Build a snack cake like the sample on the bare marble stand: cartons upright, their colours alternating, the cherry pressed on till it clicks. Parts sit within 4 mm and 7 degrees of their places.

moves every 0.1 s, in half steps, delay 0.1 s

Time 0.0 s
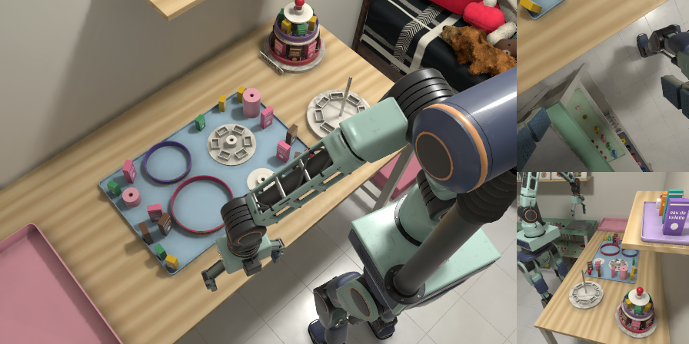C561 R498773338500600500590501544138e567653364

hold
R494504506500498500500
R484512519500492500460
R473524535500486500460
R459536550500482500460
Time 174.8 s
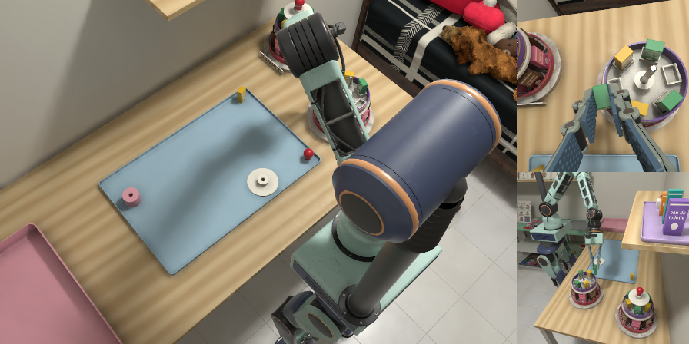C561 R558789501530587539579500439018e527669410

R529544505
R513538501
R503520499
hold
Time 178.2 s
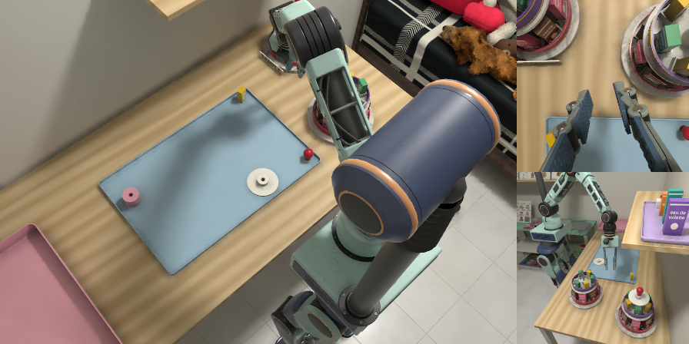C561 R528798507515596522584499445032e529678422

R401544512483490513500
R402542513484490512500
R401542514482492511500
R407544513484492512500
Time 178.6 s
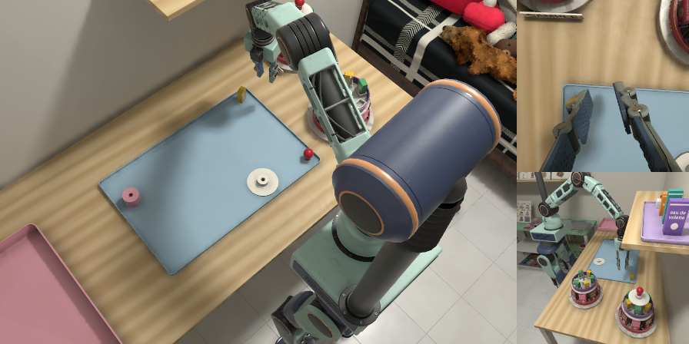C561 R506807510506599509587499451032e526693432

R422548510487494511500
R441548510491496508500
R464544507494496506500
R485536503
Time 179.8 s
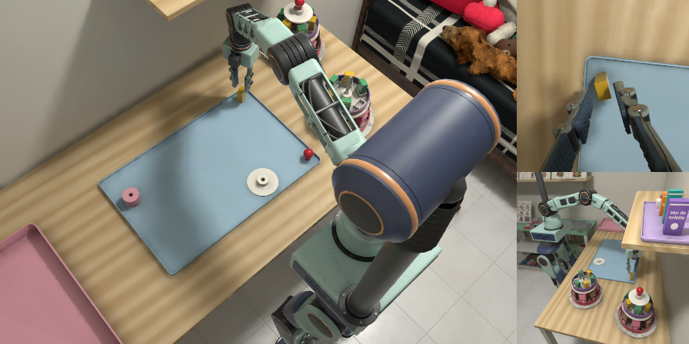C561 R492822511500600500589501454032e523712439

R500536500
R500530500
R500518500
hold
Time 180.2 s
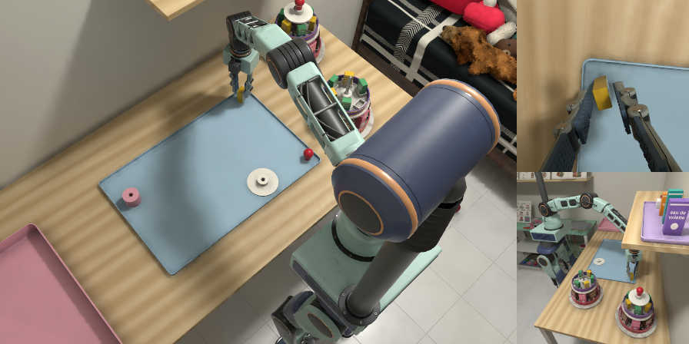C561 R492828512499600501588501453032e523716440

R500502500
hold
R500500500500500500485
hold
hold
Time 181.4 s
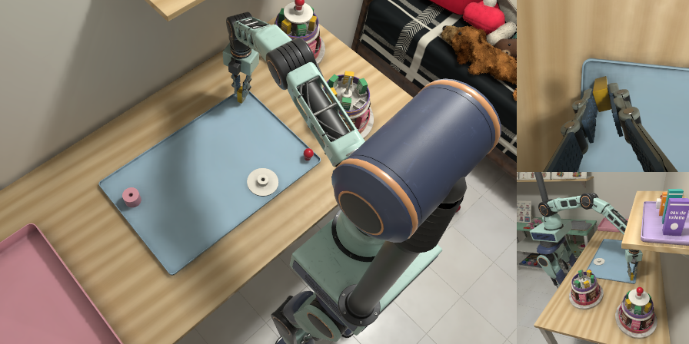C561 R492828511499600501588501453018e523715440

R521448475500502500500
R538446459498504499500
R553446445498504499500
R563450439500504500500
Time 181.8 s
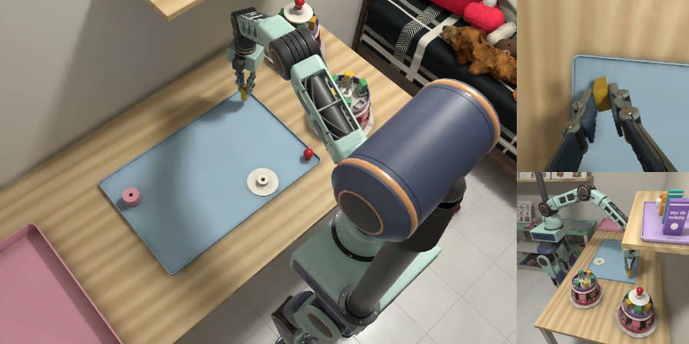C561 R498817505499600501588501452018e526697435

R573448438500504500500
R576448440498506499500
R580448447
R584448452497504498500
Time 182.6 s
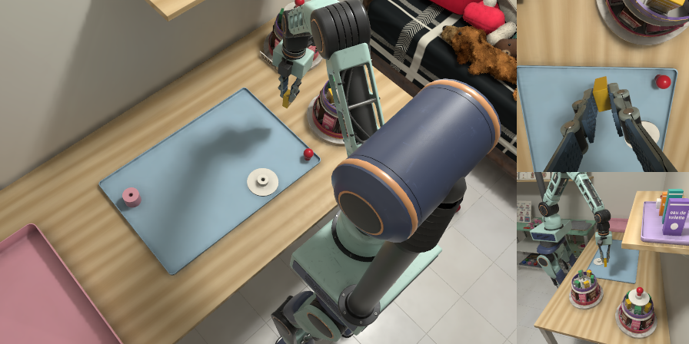C561 R533795483499600501584501446018e545665416

R592452489498506499500
R595456495
R596466503498504499500
R601476510498506499500
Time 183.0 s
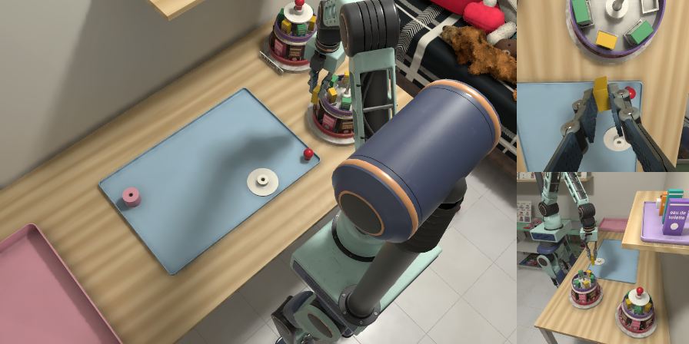C561 R553785481499600501582501443018e555659411

R603482518498506499500
R598488522499504497500
R584504523501504498500
R564524521500504500500
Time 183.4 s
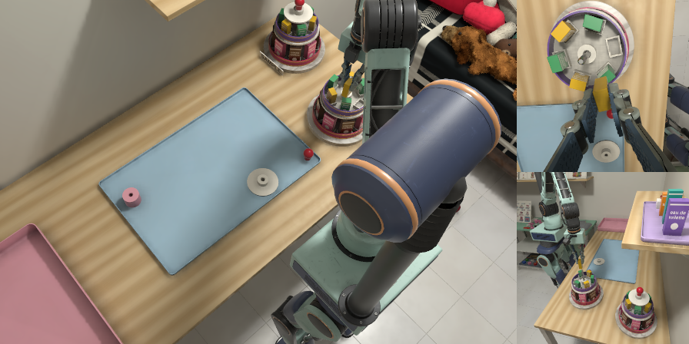C561 R575781484500600501580500440018e562660415

R547546516
R529562510
R513558505501502498500
R503542502
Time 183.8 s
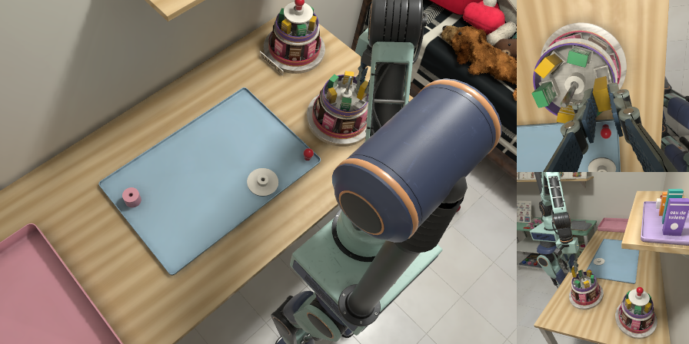C561 R584792487499600500579500438018e565666423

R500522500
hold
hold
hold
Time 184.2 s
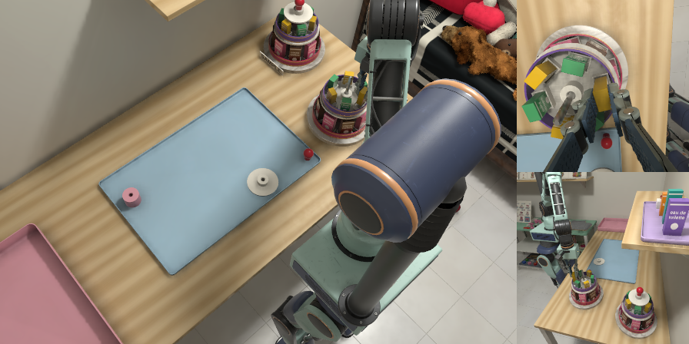C561 R584796487500600501578500438018e565667424

R497506498501498498500
R497512498
R497516498
R500516500
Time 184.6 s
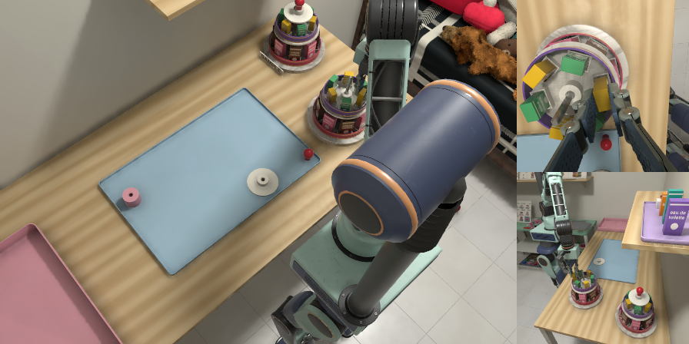C561 R583798487501600501579500439018e565668425

R500516500
R500514500
R500510500
R500508500
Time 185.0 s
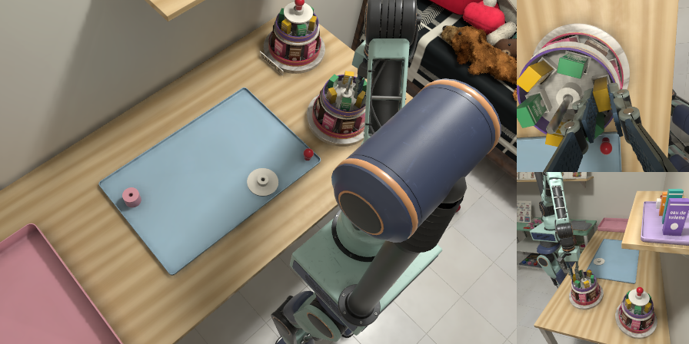C561 R584801487501600501579500439018e565670426

hold
R500502500
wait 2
R500502500500500500509
hold
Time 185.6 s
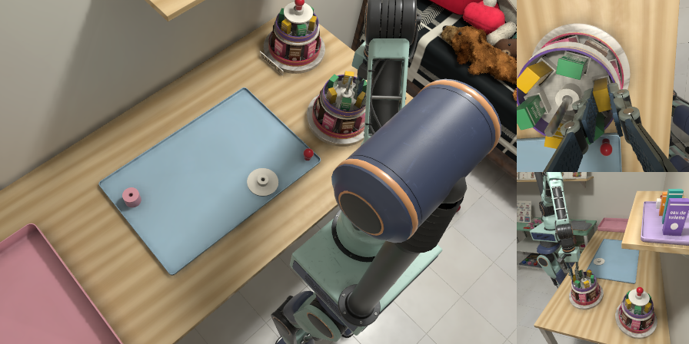C561 R584802487501600501579500439018e565670427

R500500500
hold
hold
hold
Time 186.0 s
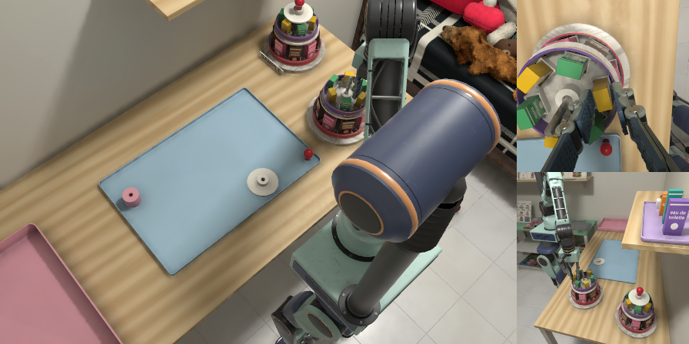C561 R584802487501600501579500439027e565670427

R500480500
R497458498
R488442488
R476442477500498500500
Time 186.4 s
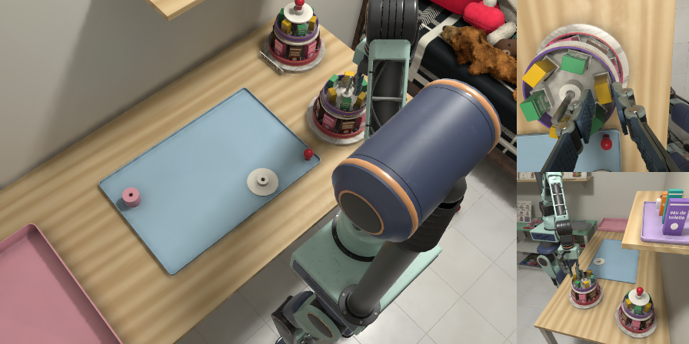C561 R582794486501600501579500439027e564666422

R461458463
R448478451500496500500
R434498443
R422512436498494499535
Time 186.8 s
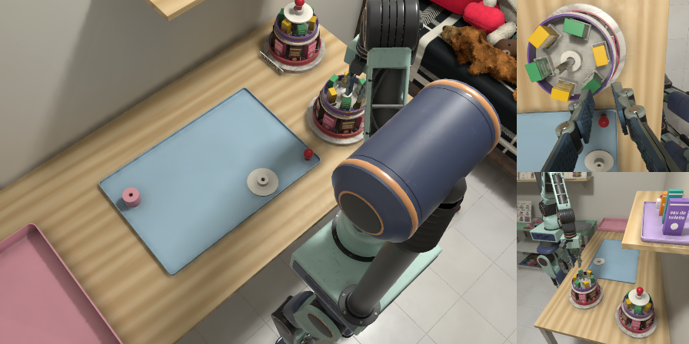C561 R571788476501600502580501441027e560658411

R415518432497494501500
R413518431499494502500
R412518433499494502500
R412518437
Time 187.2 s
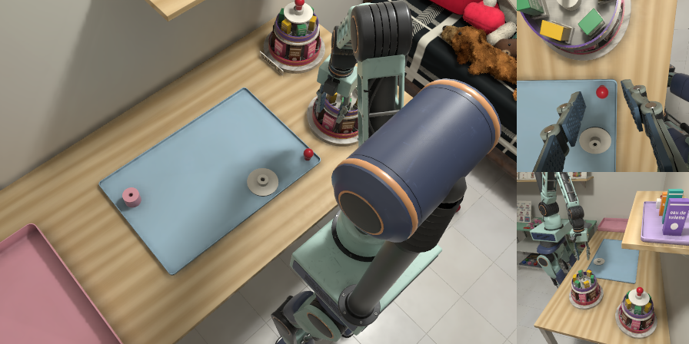C561 R552792461500600502583501444062e553655404

R408518439498494499500
R409516442500494500500
R408516444499494502500
R405518445499494502500
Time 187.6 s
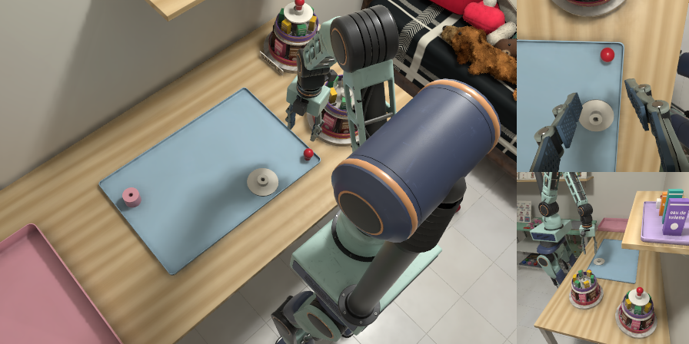C561 R532796448501600501585500448062e545654398

R403518448499494502500
R400518449499494502500
R400518453499496502500
R399518455499496502500
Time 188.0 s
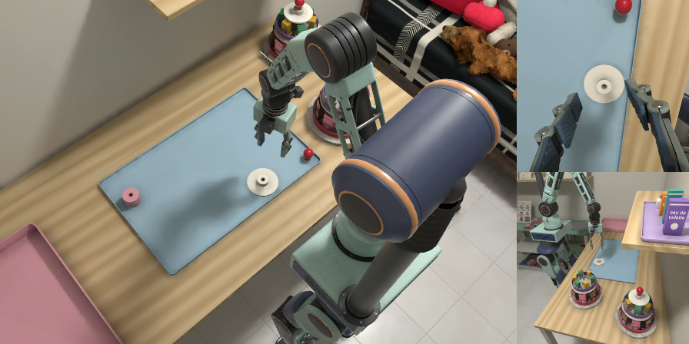C561 R510800438501600501587500451062e535657395

R398518457499494502500
R399516462499494502500
R397516463499494502500
R396518465499494502500
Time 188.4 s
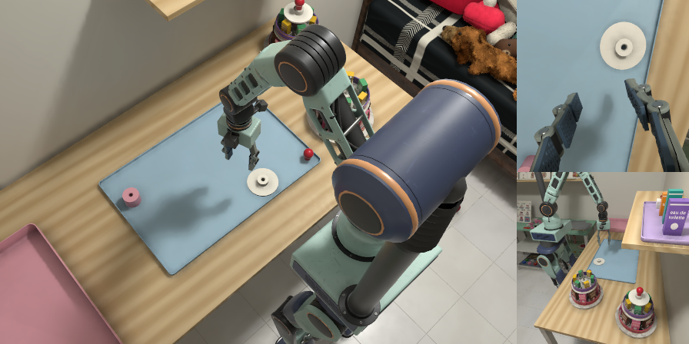C561 R488804429500600500589500455062e522662392

R395518469500494500500
R393518470500494500500e447536492
R392518474501494503500e450538494
R393516477501494503500
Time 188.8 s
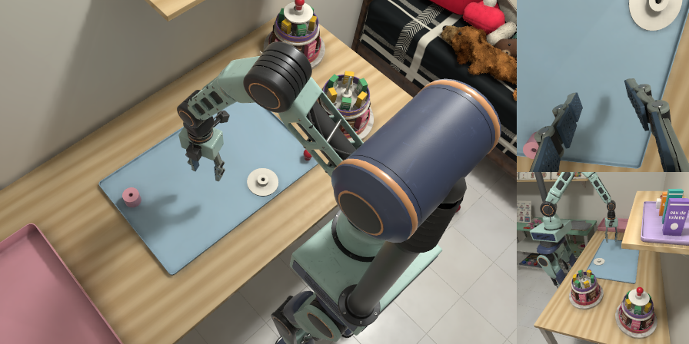C561 R464808422501600501591500459062e510670389

R393516477499494502500
R394518480499494502500
R393518484501494503500
R391518488501494503500
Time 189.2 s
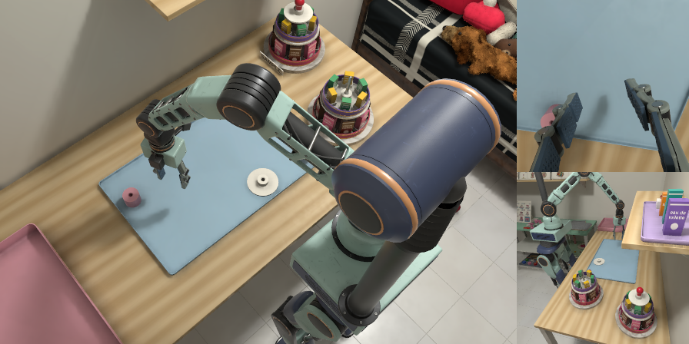C561 R441812418501600500593499463062e497682387

R391518488
R394520491501496503500
R415530495501494503500
R438540496
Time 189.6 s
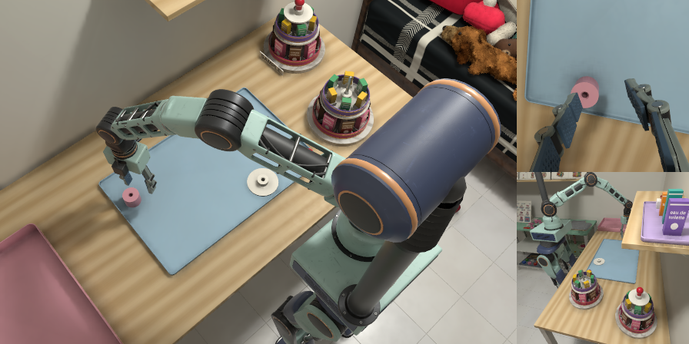C561 R419816415501600500594499466062e487700387

R461546500
R483538502
R495522501
hold
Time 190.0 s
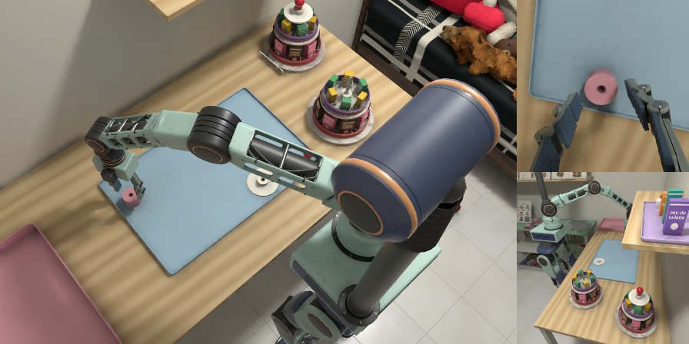C561 R413825415500600500594500467062e484710387

R499500502499498502500
hold
hold
R500506500
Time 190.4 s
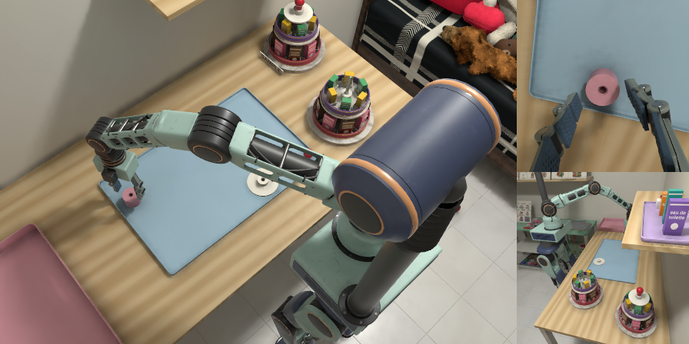C561 R413825416499600500595500468062e484710388

R500516500
R500526500500502500500
R500532500
R499526502502500501500
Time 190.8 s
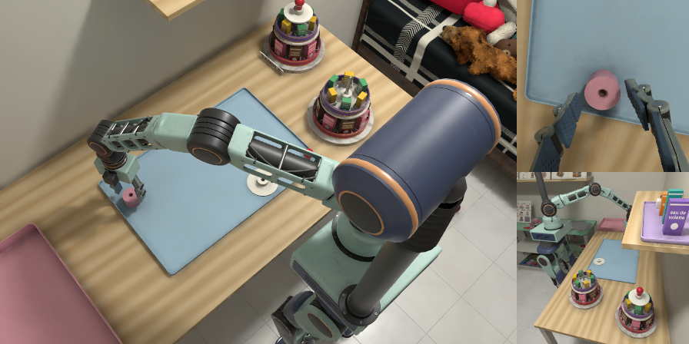C561 R413830415500600500594500467062e483713388

R499514502
R500506500
hold
R500500500500500500482
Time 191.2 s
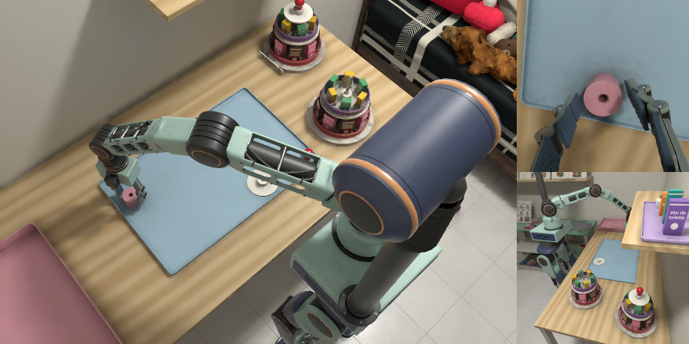C561 R413832416499600500594501467062e483714388

hold
hold
hold
hold
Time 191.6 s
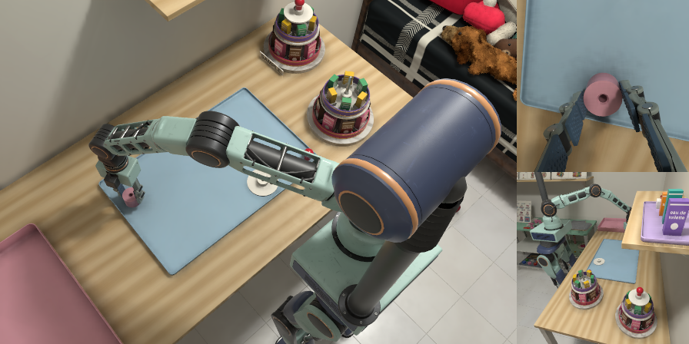C561 R413832416499600500594501467046e483714388

hold
R503482502
R510462506
R527452513
R547452523500498500500
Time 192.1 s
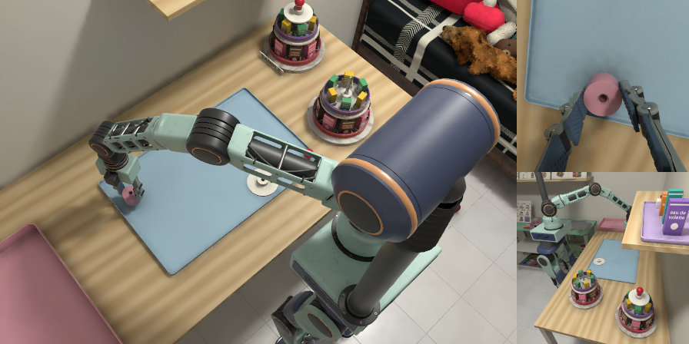C561 R415826416499600500594501467046e485707388

R568456535
R584462542499498497500
R590466543499496497500
R592466544
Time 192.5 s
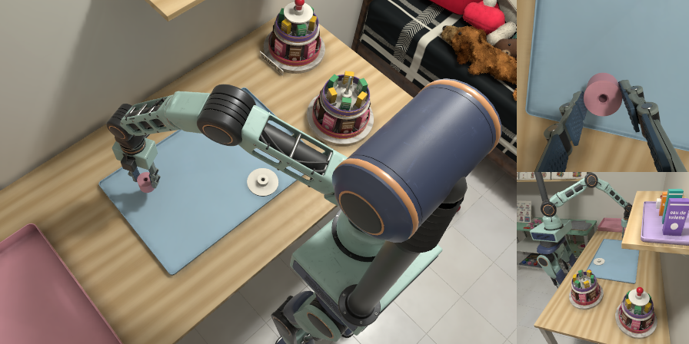C561 R431817424499600500595501469046e494691392

R589464545498498499500
R591464546499496497500
R593464547
R592466544501498498500
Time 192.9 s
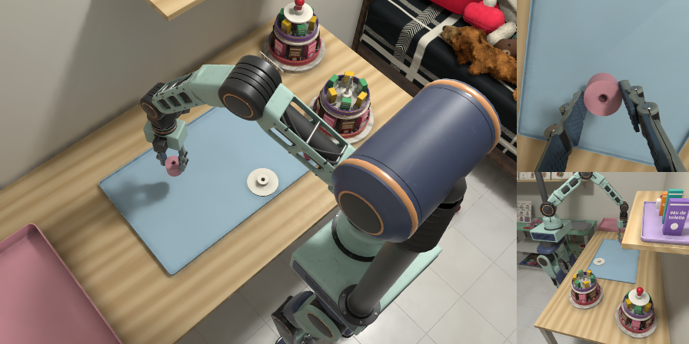C561 R451809434499600500596501471046e505678397

R591466546500498500500
R589466545498496499500
R589466545499496497500
R589464545
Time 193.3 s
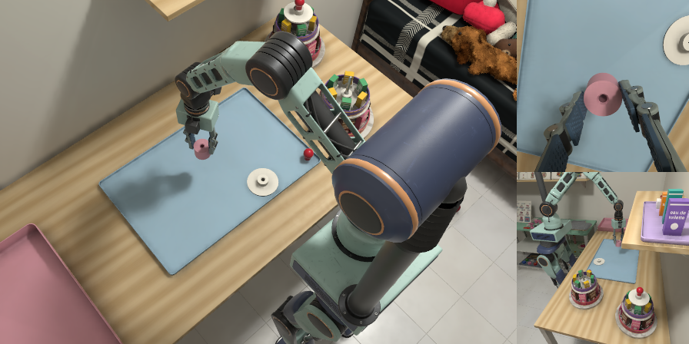C561 R471802444499600500596501474046e518669401

R592464544501498498500
R590466543498496499500
R589466545
R590466548501498498500
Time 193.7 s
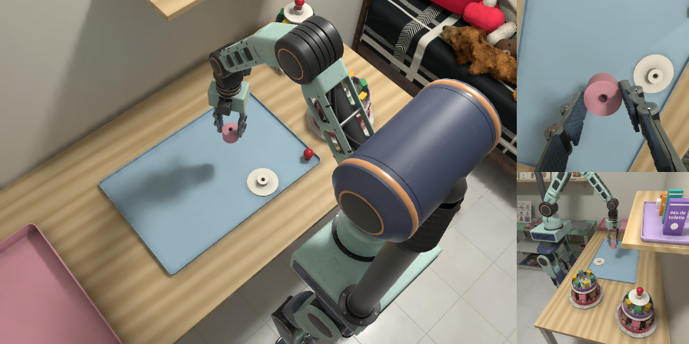C561 R491794454499600500597501476046e530662403

R591466546501498498500
R589464545499496497500
R591464546
R588466544500498500500
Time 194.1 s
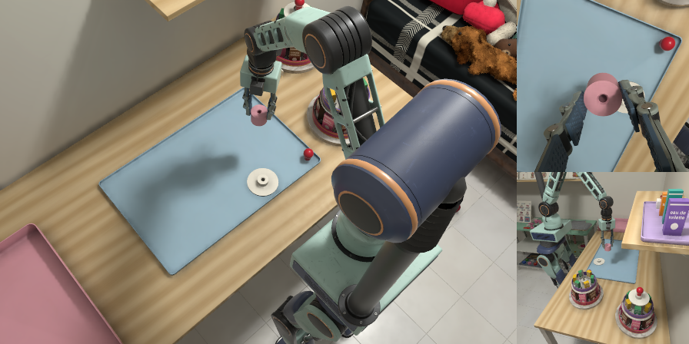C561 R511786464500600500598500478046e541658404

R589466545500496500500
R591466546
R590466548501498498500
R591466546501498498500
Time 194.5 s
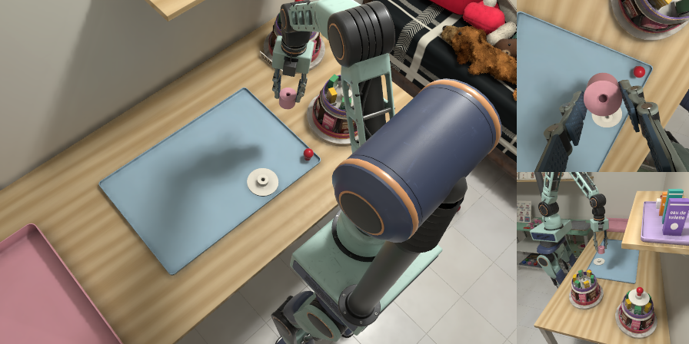C561 R531779474500600500598501480046e550656405

R589466545500496500500
R589466545
R589466545501498498500
R588468544501496498500
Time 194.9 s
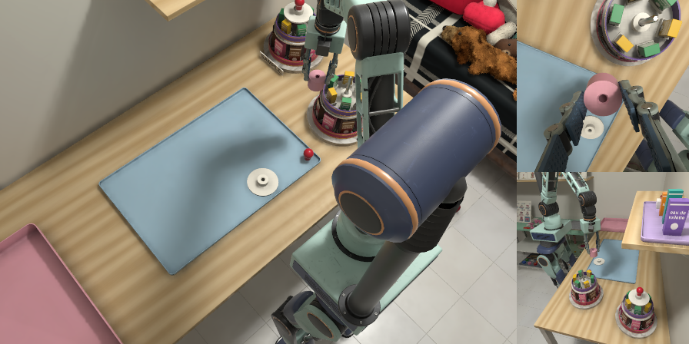C561 R551771484499600500598501482046e557657408

R581480540
R571496537500498500500
R559520530
R546540524
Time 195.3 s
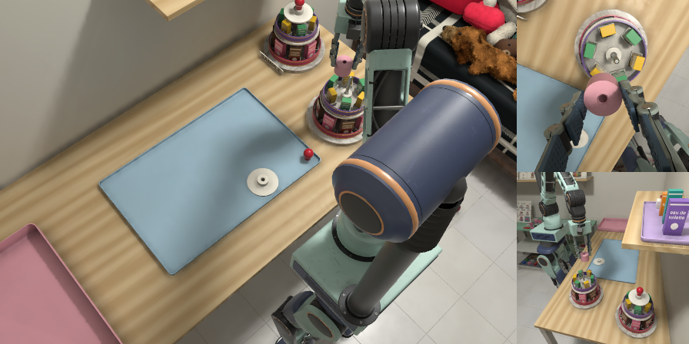C561 R568768492499600500599501485046e562660415

R529546514
R512536507501498498500
R502520501
R500506500
